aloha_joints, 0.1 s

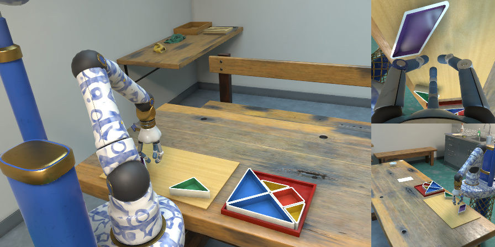R joints -63 36 -42 113 34 44 42, 429 211 75, 0 0 -100, 75 -66 0, 23, tips 0 -19 146, 17 9 146, -17 10 146. Torso joints 479. Base. Camera -468 -534 790, 75 48 -44, 50 -86 -9
[-1.093, 0.623, -0.724, 1.964, 0.592, 0.776, 0.739, 0.16, 0.000, -0.019, 0.146, 0.017, 0.009, 0.146, -0.017, 0.010, 0.146, 0.479, 0.000, 0.000, 0.000]

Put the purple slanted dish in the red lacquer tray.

[-1.140, 0.653, -0.716, 1.923, 0.614, 0.793, 0.844, 0.16, 0.000, -0.019, 0.146, 0.017, 0.009, 0.146, -0.016, 0.010, 0.146, 0.479, 0.000, 0.000, 0.000]
